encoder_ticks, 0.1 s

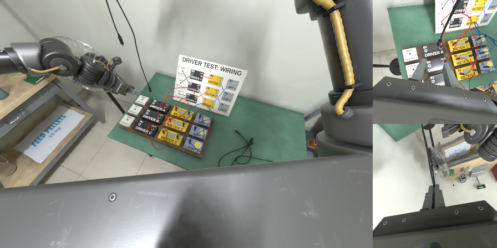R joints 126 -10 -97 51 -54 24 117, 646 169 626, 42 57 -71, -80 60 0, 3. L joints 101 45 -115 106 -39 -2 98, 590 213 264, 33 -43 -84, -79 -62 0, 41. Torso joints 871. Base. Camera 116 -4 729, 48 -5 -87, -9 -100 0
3479,1938,939,2625,1434,2320,3375,3,3196,2558,739,3252,1605,2027,3166,41,871,0,0,2048

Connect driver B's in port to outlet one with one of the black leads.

3479,1939,939,2625,1434,2320,3375,0,3165,2521,743,3218,1621,2014,3165,41,871,0,0,2048
